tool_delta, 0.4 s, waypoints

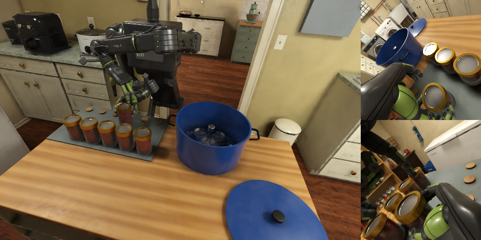R -245 502 711, -2 32 -95, -100 1 2, 61, tips 14 9 124, 24 85 125, 5 85 125, -10 43 56, -22 42 51. L -245 417 707, 2 100 -1, -82 2 57, 82, tips 15 2 124, 24 -96 125, 6 -96 125, -10 -40 66, -21 -39 60. Base. Camera 596, 3 60 80, 100 -5 0

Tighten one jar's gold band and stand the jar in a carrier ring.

R502491500499500499485t504530495i500486499m500484497r500500500l500500500 L496491499499500500501i500500500m500500500r500500500l500500500 B490576541
